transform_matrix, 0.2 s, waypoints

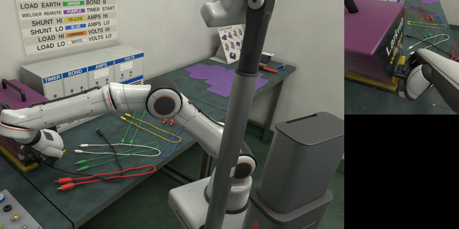R 443 610 46, 38 36 -85, 32 -91 -24, 14, tips 22 41 154, 24 91 156, 9 62 97, -14 59 83, -31 57 76. Base. Camera -486 591 717, 75 -44 -49, -47 -88 8
matrix: 0.868 0.323 0.378 0.443 0.183 -0.914 0.361 0.610 0.462 -0.244 -0.853 0.046; gripper: 0.014; thumb: 0.022 0.041 0.154; index: 0.024 0.091 0.156; middle: 0.009 0.062 0.097; ring: -0.014 0.059 0.083; little: -0.031 0.057 0.076
base: 0.000 0.000 0.000

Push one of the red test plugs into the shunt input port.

matrix: 0.872 0.304 0.383 0.426 0.167 -0.922 0.350 0.597 0.460 -0.242 -0.855 0.068; gripper: 0.012; thumb: 0.024 0.042 0.155; index: 0.024 0.092 0.157; middle: 0.009 0.062 0.104; ring: -0.014 0.058 0.089; little: -0.030 0.056 0.080
base: 0.000 -0.001 0.000
